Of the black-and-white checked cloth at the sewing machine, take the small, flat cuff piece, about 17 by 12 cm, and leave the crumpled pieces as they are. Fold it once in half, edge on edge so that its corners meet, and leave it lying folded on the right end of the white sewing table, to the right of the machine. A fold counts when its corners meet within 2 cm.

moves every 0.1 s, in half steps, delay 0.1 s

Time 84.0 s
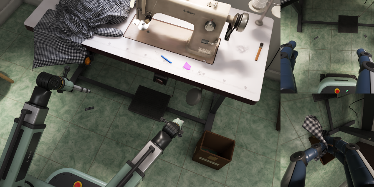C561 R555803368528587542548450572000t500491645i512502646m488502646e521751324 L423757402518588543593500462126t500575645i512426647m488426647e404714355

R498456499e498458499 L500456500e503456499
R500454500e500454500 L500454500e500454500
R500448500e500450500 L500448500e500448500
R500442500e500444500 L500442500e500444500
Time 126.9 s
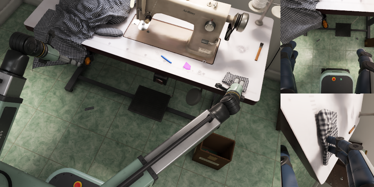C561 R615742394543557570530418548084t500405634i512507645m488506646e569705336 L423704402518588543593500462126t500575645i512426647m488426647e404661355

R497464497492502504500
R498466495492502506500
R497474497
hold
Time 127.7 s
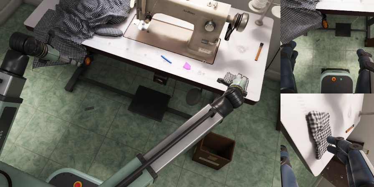C561 R615736393543562566533421552084t500405634i512507645m488506646e569697338 L423704402518588543593500462126t500575645i512426647m488426647e404661355

R469440463483506511500t500521510i500557502m500557502
R456426457481508512500t500509504i500546499m500545499
R444420455480508514500t500497500m500525497
R435418456480508514500t500496500i500514497m500515497
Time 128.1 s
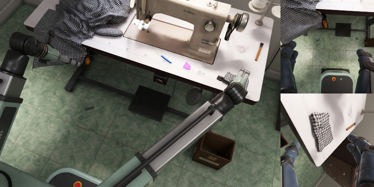C561 R609726387541570559540428557120t500426645i512564649m488563649e563684336 L423704402518588543593500462126t500575645i512426647m488426647e404661355

R430418458480508514500
R429418462480508514500m500505499
R432424465482508515500t500501500
R439430468483508513500
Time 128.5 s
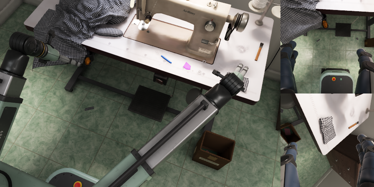C561 R598713380538579548548439562126t500423646i512573647m488574647e555668335 L423704402518588543593500462126t500575645i512426647m488426647e404661355

R452444474486506510500
R464456481489504507500
R479474488494502506500
hold
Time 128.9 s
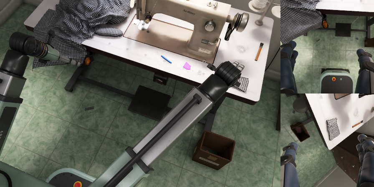C561 R589704376535584541554446565126t500425646i512574647m488574647e550659335 L423704402518588543593500462126t500575645i512426647m488426647e404661355

R496496499
hold
hold
hold
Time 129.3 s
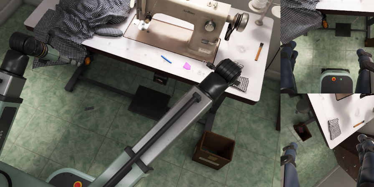C561 R589703375534585540555448565126t500425646i512574647m488574647e550658335 L423704402518588543593500462126t500575645i512426647m488426647e404661355

hold
hold
hold
hold
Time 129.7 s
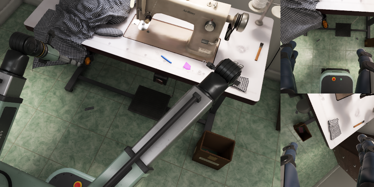C561 R589703375534585540555448565126t500425646i512574647m488574647e550658335 L423704402518588543593500462126t500575645i512426647m488426647e404661355

hold
hold
hold
hold
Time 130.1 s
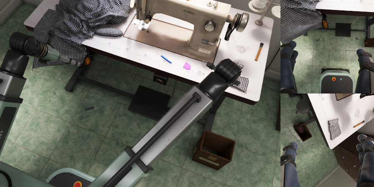C561 R589703375534585540555448565126t500425646i512574647m488574647e550658335 L423704402518588543593500462126t500575645i512426647m488426647e404661355

done
